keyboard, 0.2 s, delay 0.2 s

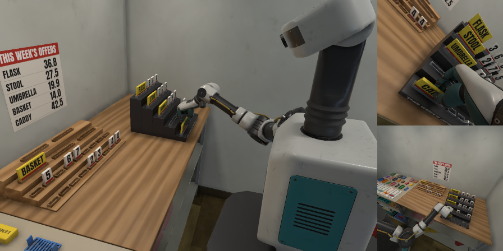R 24 537 1122, -4 99 14, -98 -7 20, 4, tips 15 35 125, 24 54 125, 7 54 126, -10 43 56, -22 42 51. Base. Camera 619, 4 44 89, 100 -9 0

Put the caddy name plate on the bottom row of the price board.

> d1 r1 z5 thumb 0 -6 1 index 0 4 1 middle 0 5 1
